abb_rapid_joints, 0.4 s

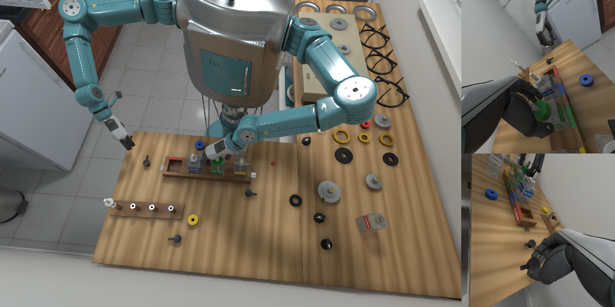R joints 99 68 -118 101 110 -31 -37, 475 -302 74, 0 0 -100, 59 81 0, 19, tips 14 30 124, 23 64 125, 6 64 124. L joints 111 39 -121 116 69 -32 34, 449 81 129, -1 1 -100, -57 82 2, 54, tips 15 -12 124, 24 -81 125, 7 -82 126. Torso joints 318. Base. Camera 750 233 893, -40 -14 -90, -33 94 1
T_ROB_R: MoveAbsJ [99.4,67.7,-118.2,100.6,109.8,-31.3,-37.0], vmax, fine, tool0;
T_ROB_R: g_MoveTo 19.0;
T_ROB_R: Set_thumb [14.4,30.1,124.0];
T_ROB_R: Set_index [23.3,64.2,124.6];
T_ROB_R: Set_middle [6.0,64.1,124.5];
T_ROB_L: MoveAbsJ [110.5,38.6,-121.3,116.2,69.0,-32.4,33.9], vmax, fine, tool0;
T_ROB_L: g_MoveTo 54.0;
T_ROB_L: Set_thumb [14.8,-12.4,124.2];
T_ROB_L: Set_index [24.0,-81.0,125.3];
T_ROB_L: Set_middle [6.7,-81.6,125.6];
Set_torso [318.3];
Set_base [0.0,0.0,0.0];

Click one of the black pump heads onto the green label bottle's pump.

T_ROB_R: MoveAbsJ [98.7,67.4,-118.2,100.0,110.2,-31.0,-37.5], vmax, fine, tool0;
T_ROB_R: g_MoveTo 4.3;
T_ROB_R: Set_thumb [16.9,53.1,116.1];
T_ROB_R: Set_index [21.5,51.6,120.1];
T_ROB_R: Set_middle [5.6,54.1,120.5];
T_ROB_L: MoveAbsJ [98.1,34.1,-107.4,123.3,44.1,-70.8,87.7], vmax, fine, tool0;
T_ROB_L: g_MoveTo 54.2;
T_ROB_L: Set_thumb [14.9,-12.5,124.2];
T_ROB_L: Set_middle [6.7,-81.6,125.7];
Set_torso [321.6];
